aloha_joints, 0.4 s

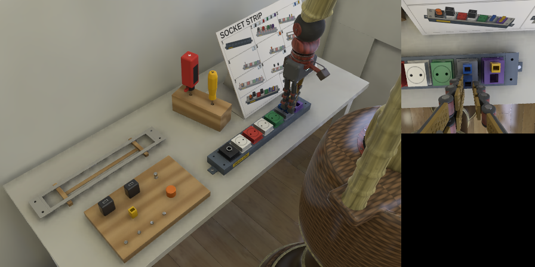R joints 2 7 50 109 0 13 -19, 414 -13 80, 1 0 -100, 29 -96 0, 15. Torso joints 260. Base. Camera -268 649 879, 62 -31 -72, -44 -90 0
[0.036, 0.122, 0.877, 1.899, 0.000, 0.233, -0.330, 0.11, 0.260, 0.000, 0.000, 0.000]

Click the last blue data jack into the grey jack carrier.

[0.036, 0.140, 0.885, 1.886, -0.004, 0.221, -0.326, 0.06, 0.260, 0.000, 0.000, 0.000]
